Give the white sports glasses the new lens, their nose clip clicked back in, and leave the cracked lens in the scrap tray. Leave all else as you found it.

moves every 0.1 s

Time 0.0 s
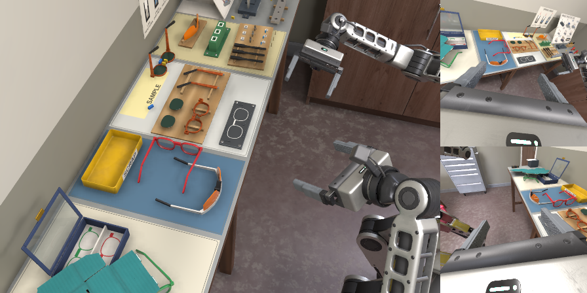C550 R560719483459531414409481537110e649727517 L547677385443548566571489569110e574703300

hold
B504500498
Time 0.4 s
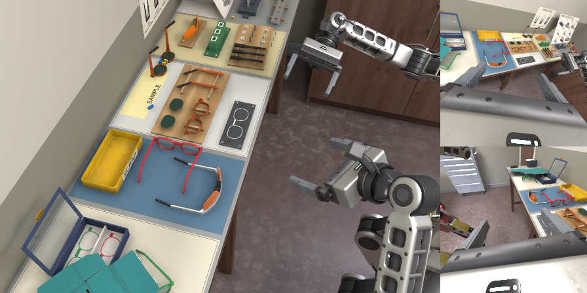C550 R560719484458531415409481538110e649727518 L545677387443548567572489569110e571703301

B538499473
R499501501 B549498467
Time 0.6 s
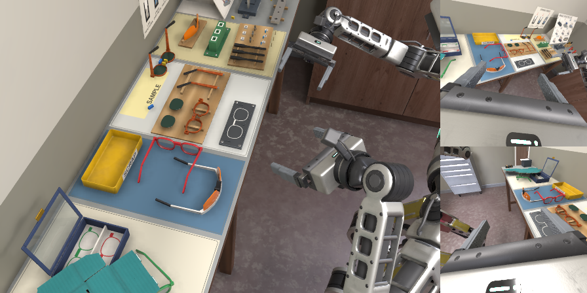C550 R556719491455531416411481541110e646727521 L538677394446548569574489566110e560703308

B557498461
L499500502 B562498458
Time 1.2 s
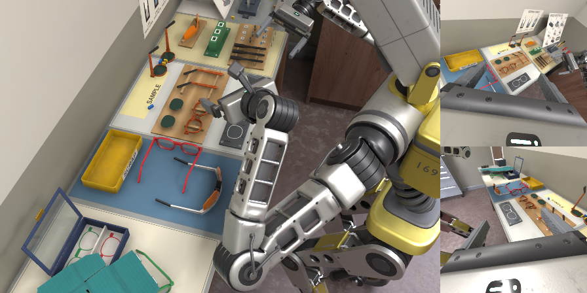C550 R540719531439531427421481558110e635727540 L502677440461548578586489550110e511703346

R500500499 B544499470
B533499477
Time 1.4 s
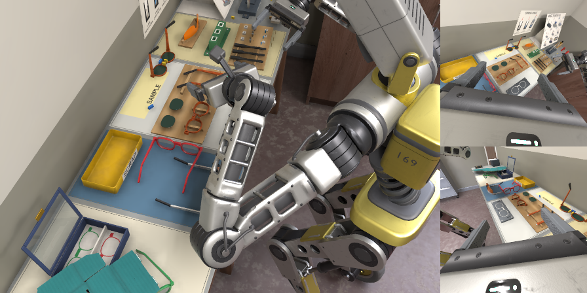C550 R537719538437531429423482561110e632727545 L497677448464548580588489547110e499703358

B521499485
R500499499 L501499498 B509500495
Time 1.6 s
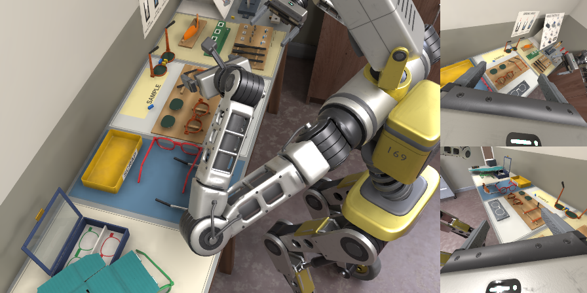C550 R536719543435531431425482563110e631727548 L493677455466548581589489544110e493703364

B503500510
L501500498 B504500528
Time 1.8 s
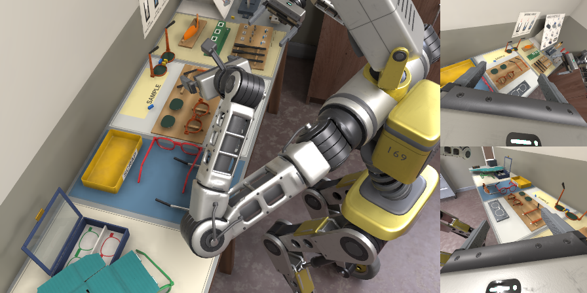C550 R534719542436531429423481561110e630727549 L493677452464548580588489546110e494703363

R499500500 B508501545
R498501500 L499501500 B511501556
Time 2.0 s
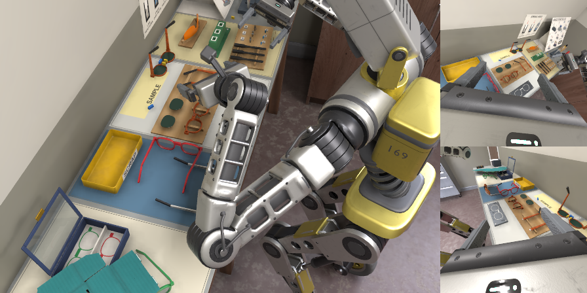C550 R524719538442531425419481555110e621727551 L490677445458548577584489553110e497703358

L499500498 B512501560
B511500555
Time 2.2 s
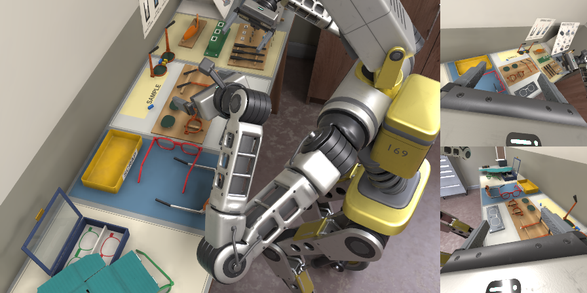C550 R513719532449531420414481548110e609727554 L488677436451548573579489560110e503704350

B509500542
L500500501 B505500524
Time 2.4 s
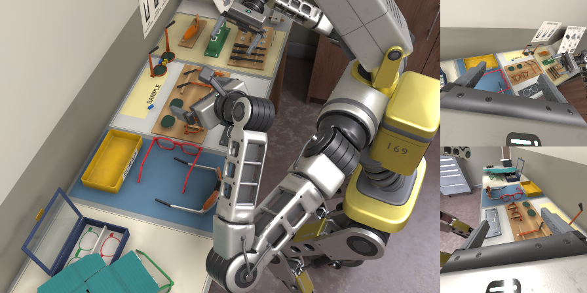C550 R507719528453531417412481543110e599727556 L487677431447548570576489564110e508704345

hold
R502499501 L501499501 B500500501
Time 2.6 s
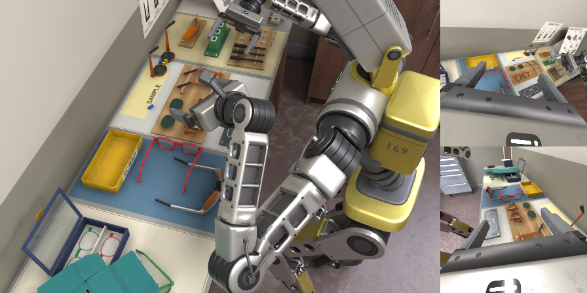C550 R506719527454531417411481542110e597727556 L487677431447548570575489565110e509704344

B500500501
R500500500 B501500504
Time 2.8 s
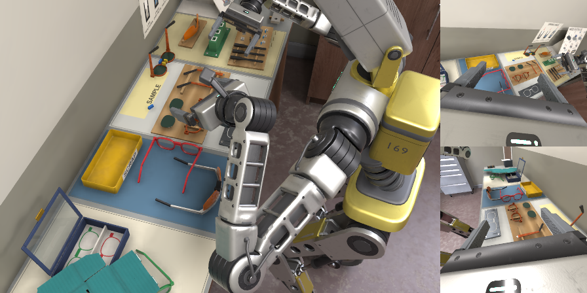C550 R506719527454531417411481542110e597727556 L487677431447548570575489565110e509703344

L499501500 B501500506
B501500508
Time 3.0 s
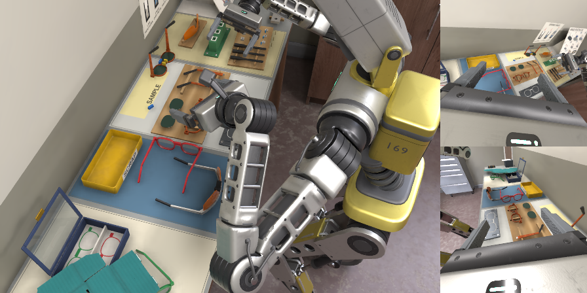C550 R505719526455531416411481541110e596727556 L487677430446548569574489566110e509703343

B502500509
B502500510
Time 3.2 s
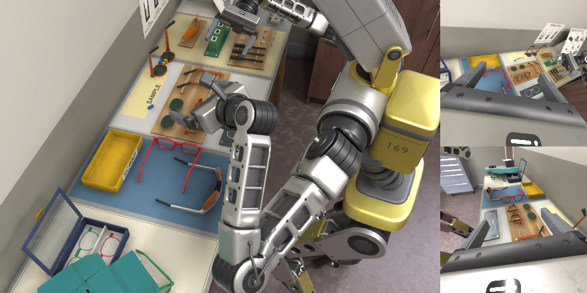C550 R503719525456531416410481540110e594727556 L486677428445548568573489567110e510703342

B502500512
B502500513
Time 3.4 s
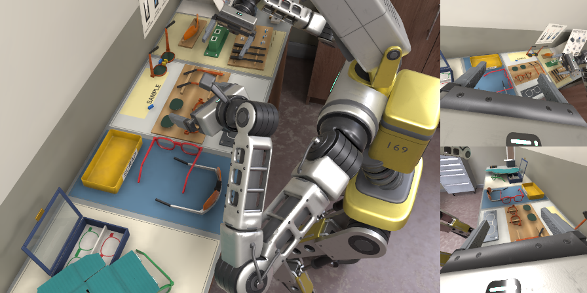C550 R502719524458531415410481538110e592727556 L486677426444548567572489568110e512703341

B503500514
B503500514
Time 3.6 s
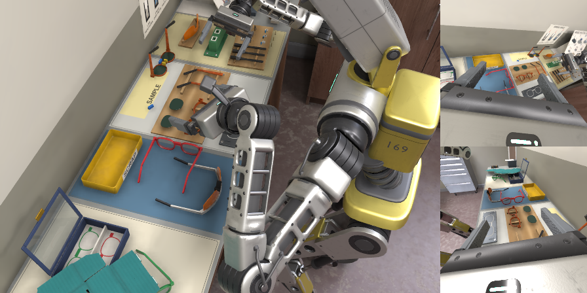C550 R499719522459531414409481536110e589727557 L486677425442548566571489570110e513703340

B503500515
B503500516
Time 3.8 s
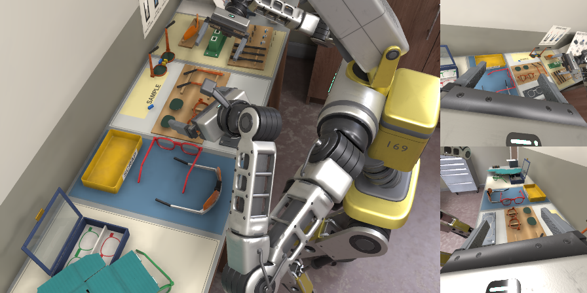C550 R497719521461531413408481535110e586727557 L486677423441548565570489571110e515703338

B503500517
B503500518
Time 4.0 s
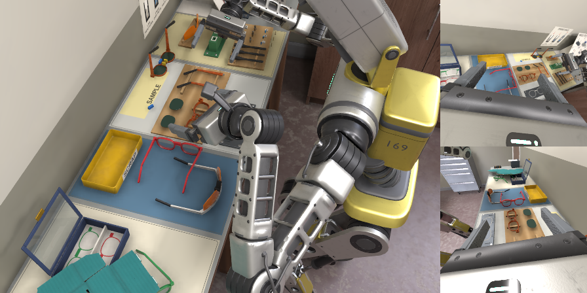C550 R494719518464531412407481532110e582727557 L486677420439548563567489573110e517703336

B503500518
B504500518
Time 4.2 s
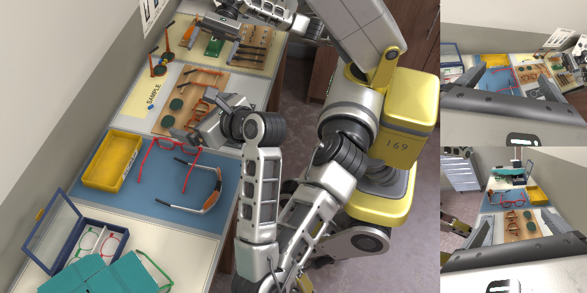C550 R492719516465531411406481530110e578727557 L486677418438548562566489575110e519703335

B504500518
B503500518
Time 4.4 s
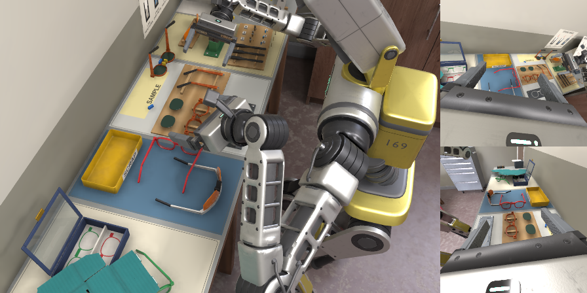C550 R489719514468531410406481527110e574727557 L486677415436548560564489576110e521703333

B503500517
B503500517
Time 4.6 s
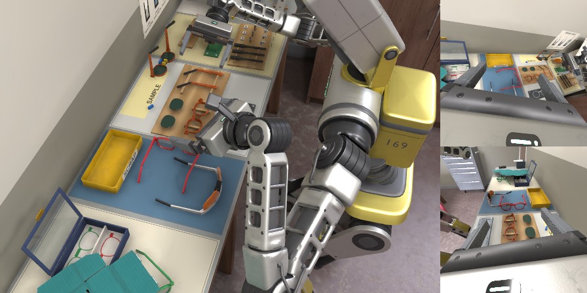C550 R486719511471531409405481524110e571727556 L486677412434548558561489578110e524703331

B503500517
B503500516
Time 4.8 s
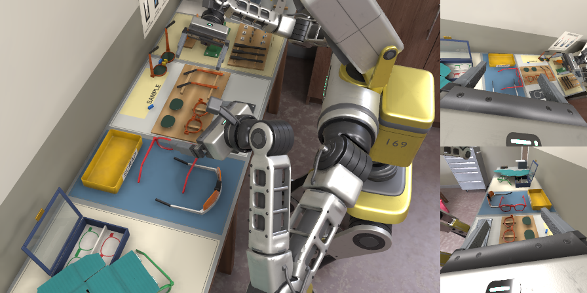C550 R484719508473531409404481522110e567727556 L486677410433548556559489580110e526703330

B503500515
B503500515
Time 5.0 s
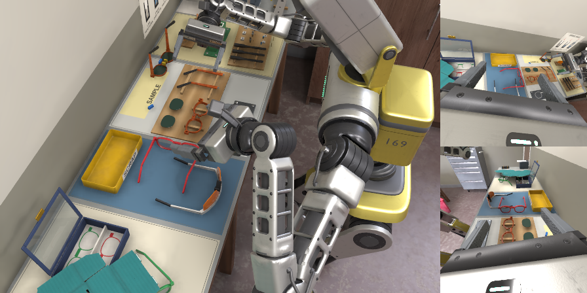C550 R483719507475531408404481520110e564727556 L486677408432548555558489581110e528703329

B503500514
B503500512
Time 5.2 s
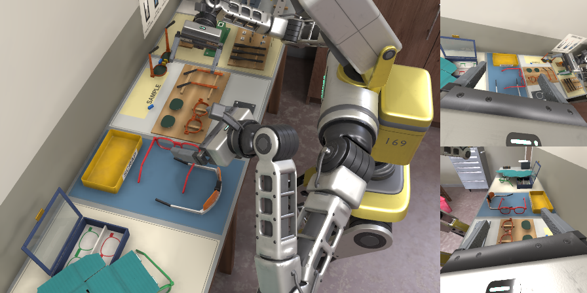C550 R480719504477531408403481518110e561727555 L486677406431548554556489582110e530703328

B502500511
B502500510
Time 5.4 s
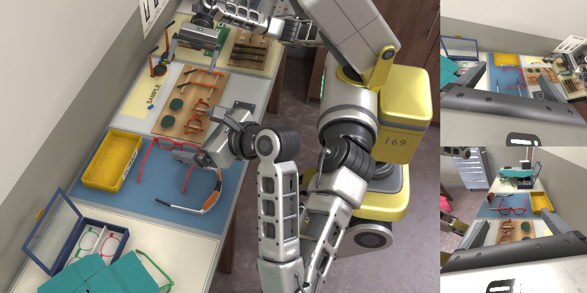C550 R479719502479531407403481516110e559727555 L486677404430548552554489583110e531703327

B501500509
B501500507
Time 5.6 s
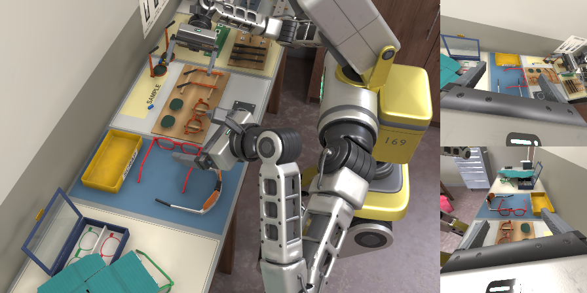C550 R478719501479531407403481515110e557727555 L487677403429548552554489584110e532703326

B501500506
B501500504
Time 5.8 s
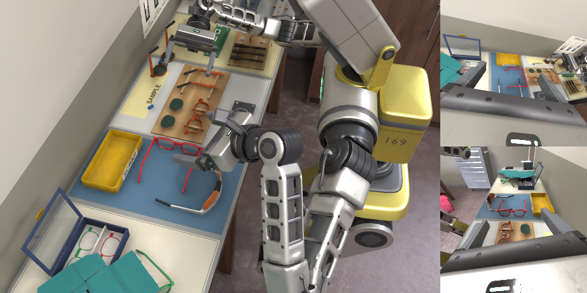C550 R477719500480531407403481514110e556727554 L487677402429548551553489584110e533703326

L500500500 B501500503
hold
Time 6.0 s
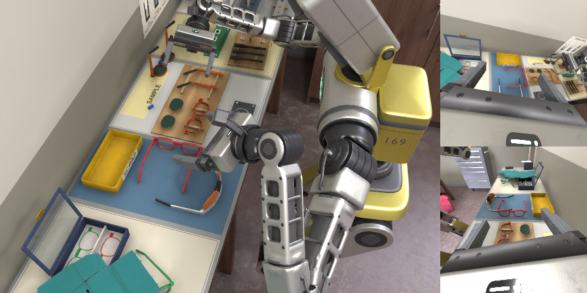C550 R477719500481531407403481514110e555727554 L487677402429548551552489584110e534703325

hold
hold
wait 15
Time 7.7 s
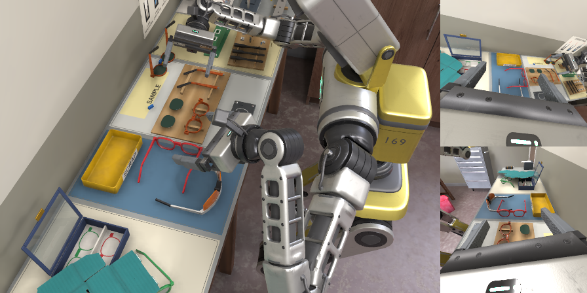C550 R477719500481531407403481514110e555727554 L487677402429548551552489584110e534703325

R502502494502499500460 L501506502498504500460
R505504487503499499460 L502513504497508499460
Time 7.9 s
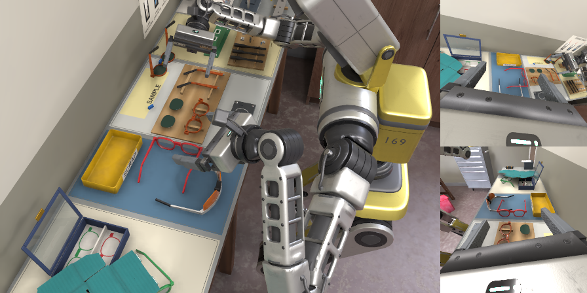C550 R477719499481532407403481513098e555727554 L487678402430549552554490583101e533704326

R507505479505498499460 L503521506495512499460
R510507474507497498460 L505527508493515499465
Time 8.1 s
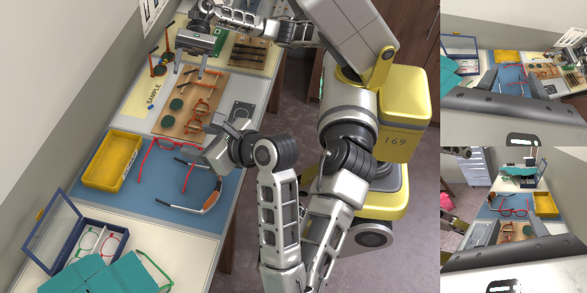C550 R478720496482534408402482512059e555727554 L487681403433550555559491580062e533709328

R512508469509497498468 L506530509492517499500
R513510466509497498500 L505531509492517499500
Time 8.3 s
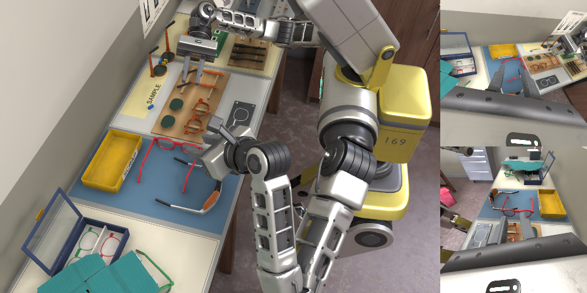C550 R480722490485539409402483509026e554727553 L489687405440554559568495573036e534715330

R513510465509496498500 L505531508493518499500
R513510465510496497500 L506532508493518498500
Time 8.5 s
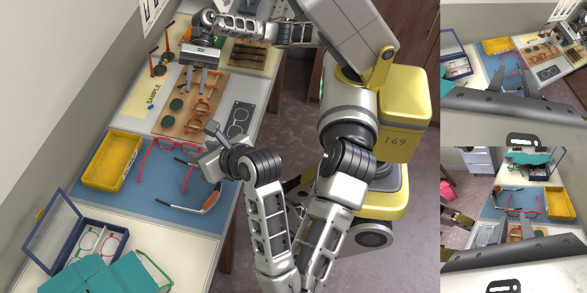C550 R484724481488547413401484504026e552727552 L490695407451559564579499561036e535720332

R513509465510496497500 L506532508492518498500
R513509465509496498500 L506531508492517499500
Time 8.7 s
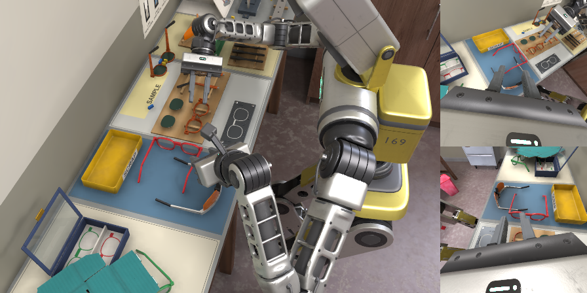C550 R486726473492554416401486500026e548727550 L491702409461563567586501550036e536723333

R513509465509496498500 L506531508492517499500
R513509466510496498500 L506531507492518499500
